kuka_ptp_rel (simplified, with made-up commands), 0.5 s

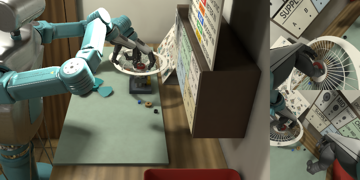R joints 116 12 -73 93 67 -99 72, 549 5 1056, 0 0 -100, 100 8 0, 40, tips 15 9 115, 15 84 117, 6 44 74. L joints 89 41 -60 99 57 -84 41, 623 194 941, -1 0 -100, -99 16 1, 51, tips 18 -13 125, 24 -79 125, 7 -78 125. Torso joints 191. Base. Camera 573 -1144 1671, 1 84 -54, 100 0 1

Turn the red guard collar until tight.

R: PTP_REL {A1 -0.10, A2 0.12, A3 -0.01, A4 -0.11, A5 -0.03, A6 0.15, A7 -0.18}
R: GRIP(39.3)
L: PTP_REL {A1 -1.33, A2 4.67, A3 1.55, A4 1.08, A5 2.07, A6 1.44, A7 -3.14}
L: GRIP(48.6)
L: SET_thumb({thumb_x -2.5, thumb_y -1.9, thumb_z -0.8})
